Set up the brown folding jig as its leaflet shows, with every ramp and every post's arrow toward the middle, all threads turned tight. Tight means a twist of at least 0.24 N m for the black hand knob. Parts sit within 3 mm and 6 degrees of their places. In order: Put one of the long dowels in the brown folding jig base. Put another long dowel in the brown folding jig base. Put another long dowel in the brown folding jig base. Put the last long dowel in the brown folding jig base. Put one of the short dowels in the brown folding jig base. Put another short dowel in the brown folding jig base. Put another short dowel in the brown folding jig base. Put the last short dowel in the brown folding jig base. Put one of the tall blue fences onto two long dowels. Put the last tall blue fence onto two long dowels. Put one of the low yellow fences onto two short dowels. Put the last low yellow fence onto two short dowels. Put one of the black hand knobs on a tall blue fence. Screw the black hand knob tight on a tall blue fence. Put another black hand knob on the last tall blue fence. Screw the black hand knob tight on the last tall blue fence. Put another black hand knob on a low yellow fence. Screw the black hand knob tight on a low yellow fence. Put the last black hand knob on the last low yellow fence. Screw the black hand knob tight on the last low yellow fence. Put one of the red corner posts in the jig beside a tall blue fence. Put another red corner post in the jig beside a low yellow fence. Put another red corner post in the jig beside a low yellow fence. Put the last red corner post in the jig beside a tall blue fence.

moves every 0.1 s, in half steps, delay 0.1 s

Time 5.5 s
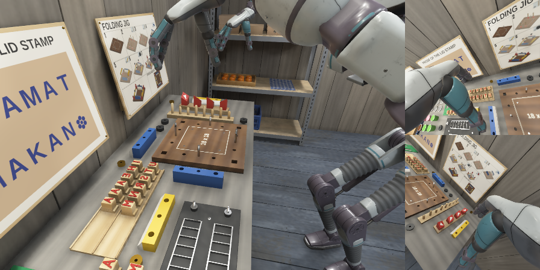C530 R539546544501600500401501485119t521486652i530630654m506630655e659494614 L491530399499600500599501516119t522514652i530370654m506370654e587527325

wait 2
Ri501500500m501500500
Ri503500500m502500500
Rm503500500
Ri502501500
hold
Ri501500500
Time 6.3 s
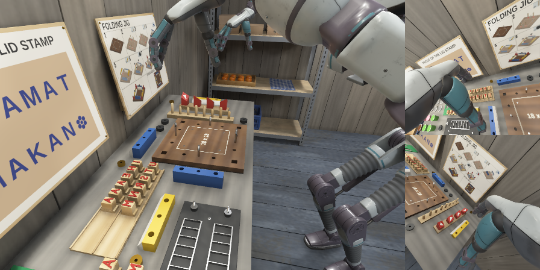C530 R539546544501600500401501485119t521486652i533630653m509630655e659494614 L491530399499600500599501516119t522514652i530370654m506370654e587527325

hold
Ri500498501
R490502490500498500500t500503501i500494501m500496500 L508506488500504500500
R474506472500494500500t500507501i500490501m500493500 L522516472500510500500
R458510456500488500500t500510501i500490500m500490500 L534526454500518500500
R448512446498482500500t500510500m500490500e434478482 L540532442502526500500
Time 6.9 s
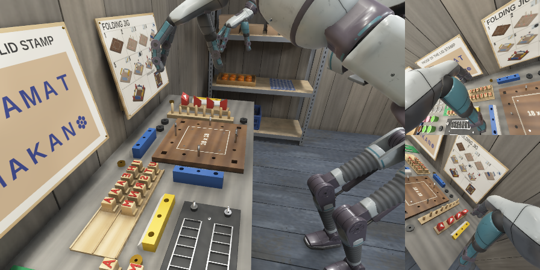C530 R536547541501600500402501483114t521490653i533622656m509626654e654493614 L494532396499600500599501512119t522514652i530370654m506370654e589529322

R444514442498480502500t500510500i500494499m500490500e440444462 L546536436502530500500
R442514438498476502500t500510500i500492500m500490500e436440456 L552536432500536498500
R440512436498472502500t500510500i500490500m500489500e424470466 L554538428500544498500
R436514436496470504500t500511500i500490500m500489500e416496474 L554542428502548498500
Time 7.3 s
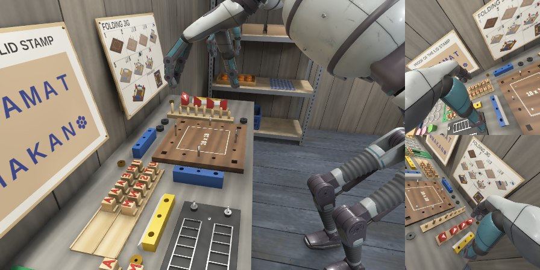C530 R524550529501600500405501468089t522503653i533612655m509613654e640484607 L503539383499600499599501490119t522514652i530370654m506370654e603538308

R434516436496468504500t500511500i500490500m500489500e414506476 L554542428502548498500
R434518436496466504500t500511500i500490500m500489500e412512474 L554540426502548498500
R434520434496464504500t500510500i500490500m500489500e410518470 L556542426502550498500
R438534438496464504500t500509500i500489500m500490500e410528472 L556544424502548498500
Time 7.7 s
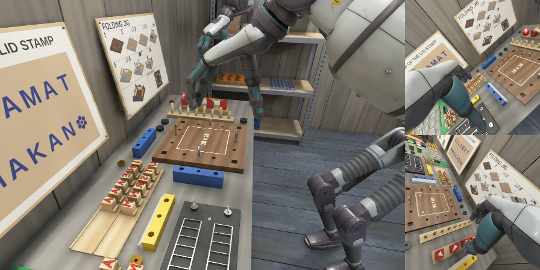C530 R510553514499600499416499446061t521517653i533598655m509598655e620483600 L515548367499600499589501455119t522514652i530370654m506370654e621546296

R442554444496464504500t500509500i500489500m500490500 L556544424502544498500
R452574456496466504500t500509500i500489500m500490500 L550544434502536498500
R466588468496466504500t500510500i500494500m500489500 L542544446500528498500
R478594478496468504500t500510500i500494500m500495500 L530538462500518498500
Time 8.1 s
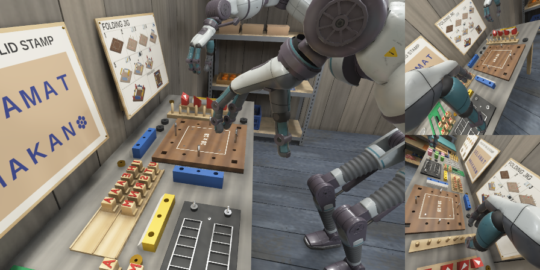C530 R498564502498600497434497425036t521528653i533584655m509585655e601491594 L527558351498600500570501429119t522514652i530370654m506370654e636552289

R486596488496472504500t500500499i500497500m500499500 L516530478500510498500
R490588494498478504500t501507498i500492498m500495498 L506520490
R494576498498484502500t500501500i500498500m500498500 L502510496
R500556498498490502500t500502501
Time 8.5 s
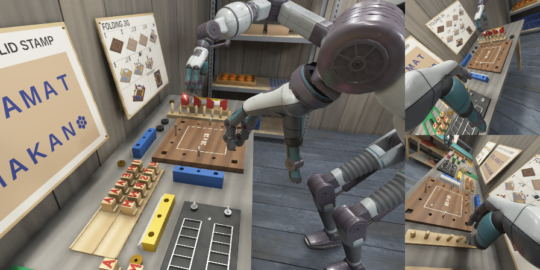C530 R494585499497600495451494413022t522536652i533577654m509579654e591505594 L531564346499600500564501423119t522514652i530370654m506370654e642554287

R502540500t500501500i500499500m500499500
R502522500500498500500t501512497i499494498m500494498
R500508500t499500500i500501500m500501500
Rt499497501 L500500500
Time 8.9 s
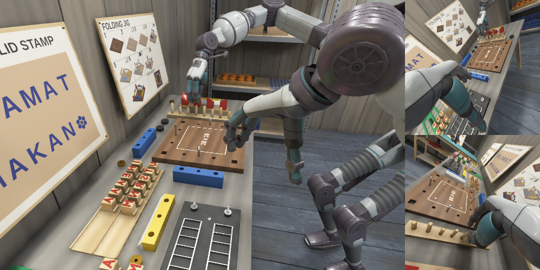C530 R494594498497600495456494411013t522541652i533574654m509575654e588510594 L531565346499600500564500423119t522514652i530370654m506370654e642554287

hold
hold
hold
hold
R500520502
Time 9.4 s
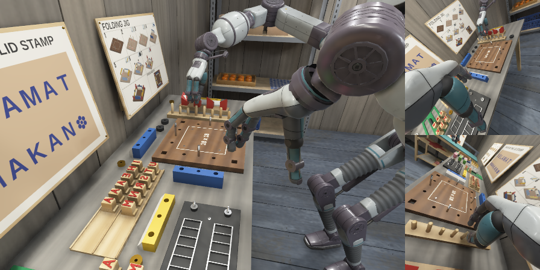C530 R494594498497600495456494411019t521539653i533577655m509578654e588510594 L531565346499600500564500423119t522514652i530370654m506370654e642554287

R500538502498500500500
R500542502
R500530500
R500514500
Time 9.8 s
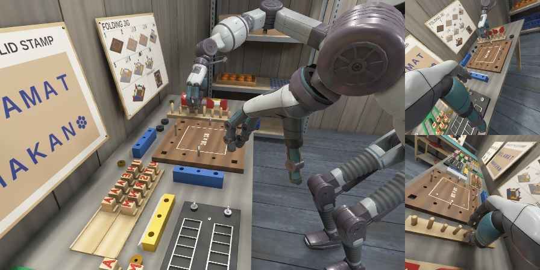C530 R494601499497600494456493411019t521538653i533577655m509578654e587513594 L531565346499600500564500423119t522514652i530370654m506370654e642554287

hold
hold
R502500500500498500500
hold
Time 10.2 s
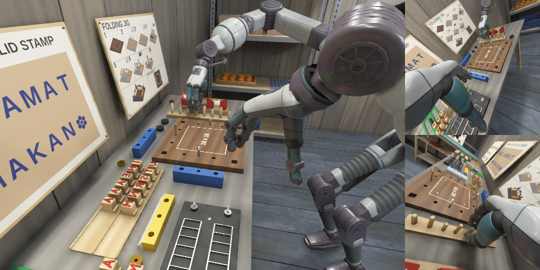C530 R494602498497600494456493410019t521538653i533577655m509578654e587513594 L531565346499600500564500423119t522514652i530370654m506370654e642554287

hold
Rt500501500i500498500m500499500
Rt500505500i500495500m500495500
Ri500495500
Rt500504500i500494500m500495500
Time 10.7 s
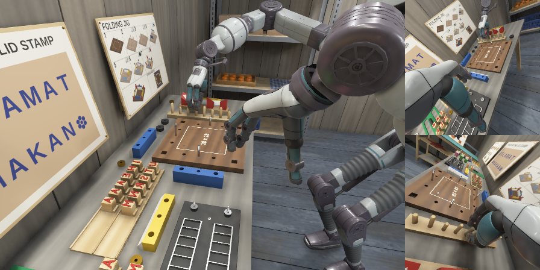C530 R494602498497600494457493410016t521540653i533575655m509576654e587514594 L531565346499600500564500423119t522514652i530370654m506370654e642554287

Rt500504500i500494500m500495500
Ri500494500m500495500
Rt500504500i500494500m500495500
Rt500501500i500498500m500500499
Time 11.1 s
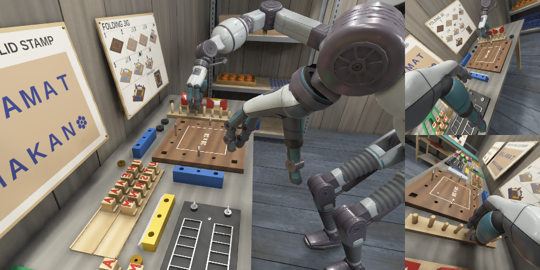C530 R494602498497600494457493410004t522545653i534568655m509570655e587514594 L531565346499600500564500423119t522514652i530370654m506370654e642554287

Rt500504499i499498499m500499499
Rt500506498m500498499
R500498500t501506498i499497498m500496499
R500480500t500504499i500497499m500497499e504486498
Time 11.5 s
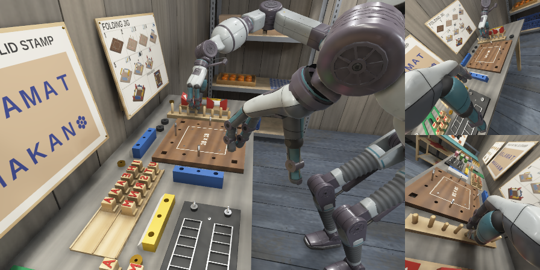C530 R494602498497600494457493410001t521546653i533567655m509569654e587514594 L531565346499600500564500423119t522514652i530370654m506370654e642554287

R498460496500502500500 Le504492498
R488448474500510500500
R478450448500522500500
R468464422500532500500
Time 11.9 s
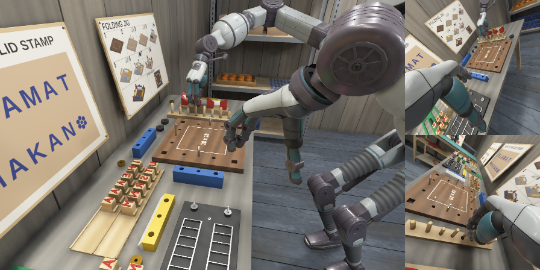C530 R493595496497600493454493412001t521546653i534566655m509569654e587509593 L531565346499600500564500423119t522514652i530370654m506370654e642553287

R462484410502538500500t501505498m500497499e459404400
R464496410502538500500t501506498e457414390
R468502418500536502500e463420386
R470508426500532502500i499497499e467428382
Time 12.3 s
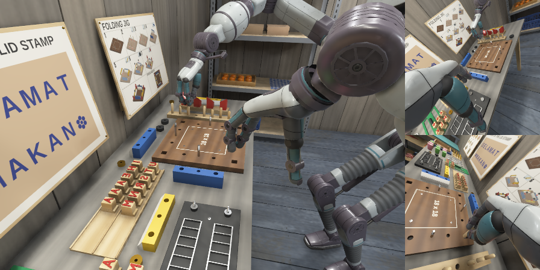C530 R485590479496600495432494427000t522546653i534566655m509569655e579491573 L531565345500600500564500423119t522514652i530370654m506370654e642553287

R474516432500526502500e467456398
R478524442500520502500e466500440
R484528464500512502500e472526480
R490524486500506502500e482530504
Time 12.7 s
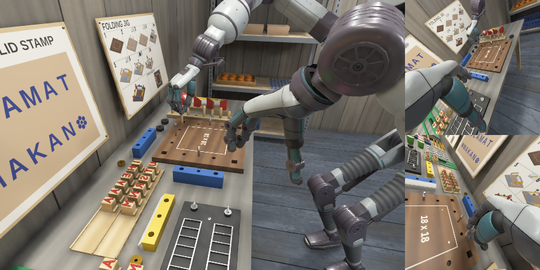C530 R479593464495600496419494442000t522547653i534566655m509568655e571483554 L532565345499600500564500423119t522514652i530370654m506370654e642553287

R498512498e492516506
hold
hold
hold
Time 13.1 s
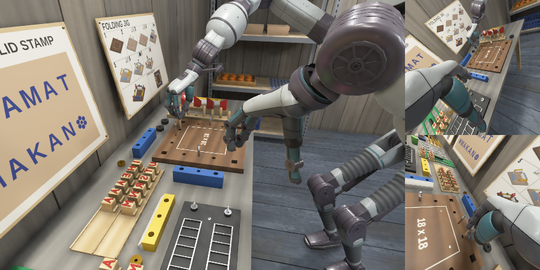C530 R478596462494600496417493444000t522547653i534566655m509568655e568487555 L531565346499600500564500423119t522514652i530370654m506370654e642553287

hold
hold
hold
hold
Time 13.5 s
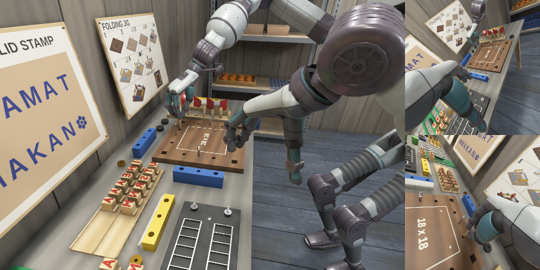C530 R478596462494600496417493444000t522547653i534566655m509568655e568487555 L531565346499600500564500423119t522514652i530370654m506370654e643553287

hold
R498502500
R496504500e496518512
R498508500e494526518
R500510502e494524514
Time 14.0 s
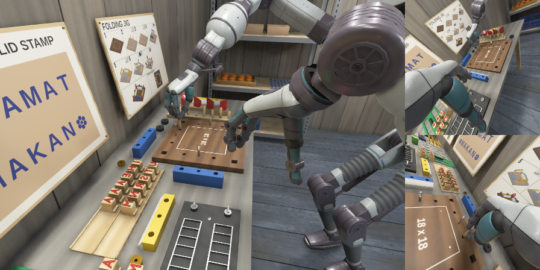C530 R478596462494600496417493444000t522547653i534566655m509568655e568489556 L531565345499600500564500423119t522514652i530370654m506370654e643553287

R500508500e496520514
R500510500e496524516
R500508498e496524516
R500510500e496520512
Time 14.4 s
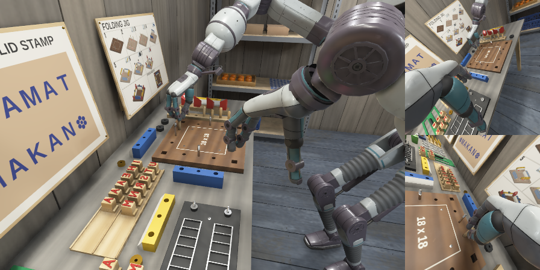C530 R478599462494600496417493444000t522547653i534566655m509568655e567494559 L531565346499600500564500423119t522514652i530370654m506370654e642553287

R500510500e496522512
R500510500e496524514
R500510500e496524514
R500508500e496524512
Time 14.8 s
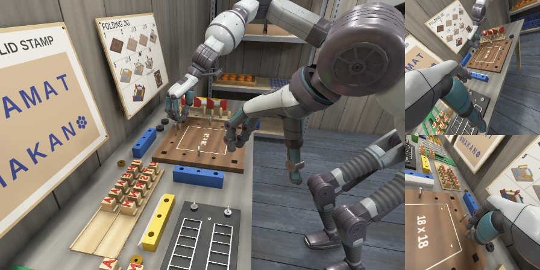C530 R478601462494600496417493444000t522547653i534566655m509568655e566499561 L531565346499600500564500423119t522514652i530370654m506370654e642553287

R500506500
hold
hold
hold
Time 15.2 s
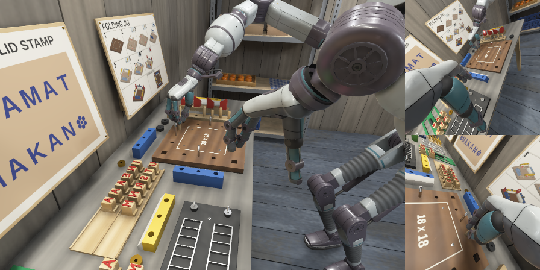C530 R478602462494600496417493444000t522547653i534566655m509568655e565502563 L531565346499600500564500423119t522514652i530370654m506370654e642553287

Rt500503499i499498499m500498499
Rt500501500i500499500m500499500
Rt500499500i500501500m500501500
hold
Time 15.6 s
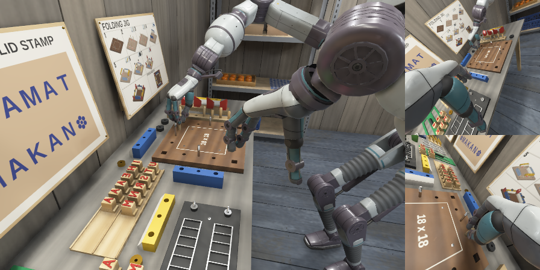C530 R478602462494600496417493444001t522546653i534566655m509569655e565502563 L531565346499600500564500423119t522514652i530370654m506370654e642553287

Rt500499500i500501500m500501500
Rt500499500i500502500m500502500
Rt500496500i500505500m500505500
Rt500492500i500513501m500509500
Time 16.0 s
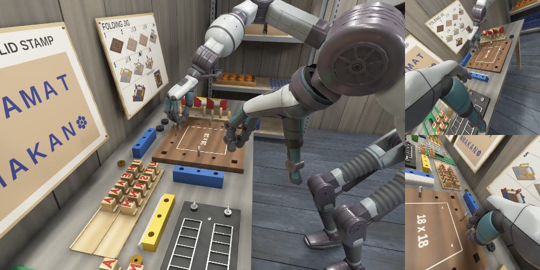C530 R478602462494600496417493444005t522544653i534568655m509571655e565502563 L531565346499600500564500423119t522514652i530370654m506370654e642553287

Ri500510500m500507500
Rt500497500i500505500m500503500
Ri500500499
Rt500501500
R500492500
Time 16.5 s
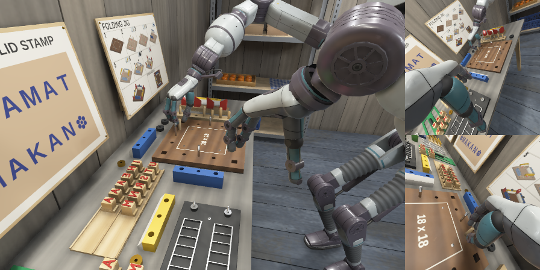C530 R478602462494600496417493444020t522538653i534578655m509578655e565502563 L531565346499600500564500423119t522514652i530370654m506370654e642553287

R500470500e506508516
R500446500e512508526
R500436502e514494518
R500436500
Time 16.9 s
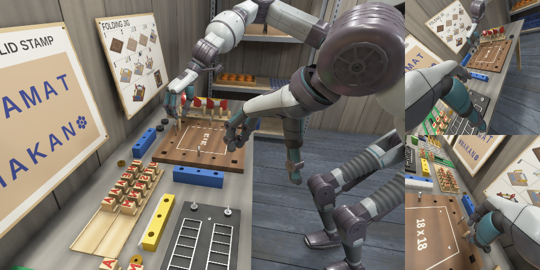C530 R478594462494600496417493444019t522538653i534577654m509578655e566503566 L531565346499600500564500423119t522514652i530370654m506370654e643553287

R500452498
R500470500
hold
R500498500
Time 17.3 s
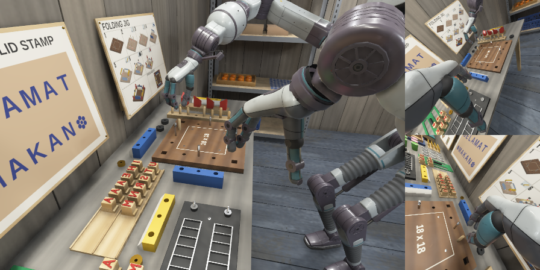C530 R478585462494600496417493444019t522538653i534577654m509578655e569499567 L531565345499600500564500423119t522514652i530370654m506370654e643553287

hold
hold
R500474500
R500448502
R506424512
